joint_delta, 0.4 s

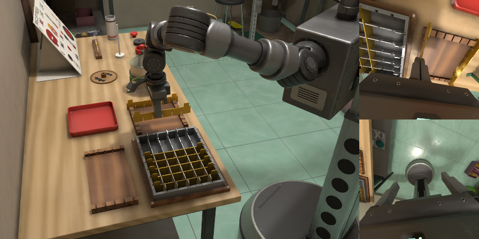R joints 161 8 -124 112 -39 57 -160, 380 -72 333, 0 0 -100, 0 -100 0, 110. L joints -36 125 21 113 -60 18 13, 429 481 83, -1 -2 -100, 85 -52 0, 1. Torso joints 598. Camera -356 1223 826, 55 -60 -58, -73 -68 0

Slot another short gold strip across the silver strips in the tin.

R500501500502500498500500 L723374335566398471407499
